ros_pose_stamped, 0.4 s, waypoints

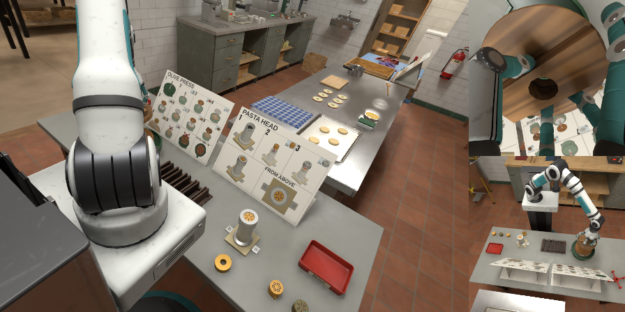R 414 479 239, 0 0 -100, 100 -4 0, 50, tips 0 -36 146, 89 -29 145, 19 26 146, -19 26 146, -89 -29 145. Base. Camera -87 -278 739, 68 37 -63, 57 -81 14
pose: {position: {x: 0.4143, y: 0.4787, z: 0.2390}, orientation: {x: -0.722, y: -0.691, z: -0.002, w: 0.000}}
gripper: {position: 0.0502}
thumb: {thumb_x: 0.0000, thumb_y: -0.0357, thumb_z: 0.1465}
index: {index_x: 0.0886, index_y: -0.0287, index_z: 0.1449}
middle: {middle_x: 0.0188, middle_y: 0.0259, middle_z: 0.1460}
ring: {ring_x: -0.0185, ring_y: 0.0256, ring_z: 0.1456}
little: {little_x: -0.0893, little_y: -0.0291, little_z: 0.1453}
base: {forward: 0.0000, left: 0.0000, turn_left: 0.000}

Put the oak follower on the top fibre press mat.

pose: {position: {x: 0.4167, y: 0.4780, z: 0.2019}, orientation: {x: -0.722, y: -0.691, z: -0.001, w: 0.001}}
gripper: {position: 0.0344}
thumb: {thumb_x: 0.0000, thumb_y: -0.0067, thumb_z: 0.1315}
index: {index_x: 0.0887, index_y: -0.0286, index_z: 0.1449}
middle: {middle_x: 0.0240, middle_y: 0.0058, middle_z: 0.1395}
ring: {ring_x: -0.0237, ring_y: 0.0049, ring_z: 0.1385}
little: {little_x: -0.0890, little_y: -0.0291, little_z: 0.1454}
base: {forward: -0.0003, left: -0.0004, turn_left: 0.000}
